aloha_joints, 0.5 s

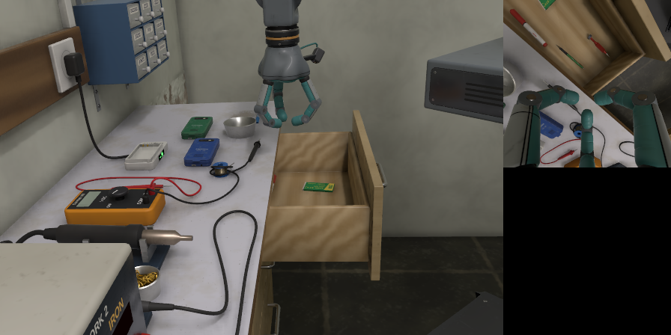R joints -40 48 114 -5 21 -116, 409 289 248, 1 0 -100, -87 49 0, 25, tips 0 -22 133, 17 10 133, -17 10 133. Torso joints 541. Camera -267 898 552, 73 -56 -39, -63 -77 -7
[-0.692, 0.840, 1.982, -0.095, 0.362, -2.031, 0.18, 0.000, -0.022, 0.133, 0.017, 0.010, 0.133, -0.017, 0.010, 0.133, 0.541]

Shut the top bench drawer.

[-0.451, 0.801, 2.277, 0.003, 0.056, -2.099, 0.06, 0.000, -0.014, 0.133, 0.010, 0.006, 0.133, -0.009, 0.006, 0.133, 0.541]
